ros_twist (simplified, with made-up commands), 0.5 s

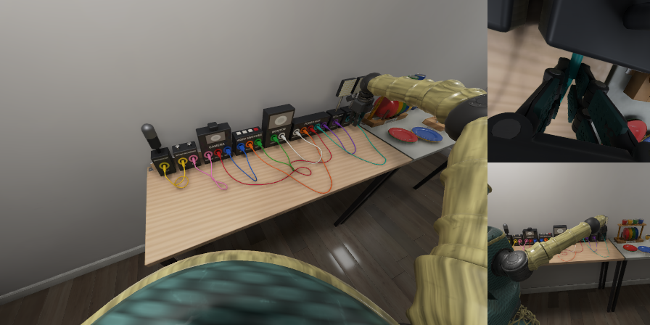R 1004 -569 908, 17 -20 -97, 44 -86 25, 10. Base. Head 5 46. Camera 129 5 1414, 70 6 -72, 8 -100 0

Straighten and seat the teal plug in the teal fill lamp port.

twist: {linear: {x: 0.012, y: 0.005, z: 0.000}, angular: {x: 0.00, y: 0.00, z: 0.00}}
gripper: {position: 0.000}
cmd_vel: {linear: {x: 0.000, y: 0.000}, angular: {z: 0.000}}
head: {pan: 0.00, tilt: 0.00}
